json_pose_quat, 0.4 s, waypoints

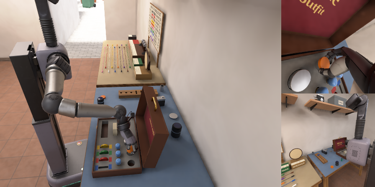R 347 -581 68, -5 0 -100, 28 -96 -1, 34, tips 13 16 104, 20 63 105, 5 62 105, -8 36 47. Base. Camera 153 -1141 803, 32 77 -56, 93 -36 4
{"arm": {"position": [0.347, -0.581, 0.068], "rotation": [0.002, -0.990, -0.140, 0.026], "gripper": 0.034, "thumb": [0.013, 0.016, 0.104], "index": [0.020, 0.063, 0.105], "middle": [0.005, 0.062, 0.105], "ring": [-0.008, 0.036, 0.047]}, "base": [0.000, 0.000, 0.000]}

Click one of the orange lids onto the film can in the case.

{"arm": {"gripper": 0.035, "thumb": [0.013, 0.015, 0.105], "index": [0.020, 0.064, 0.105], "middle": [0.005, 0.064, 0.105], "ring": [-0.008, 0.035, 0.047]}}
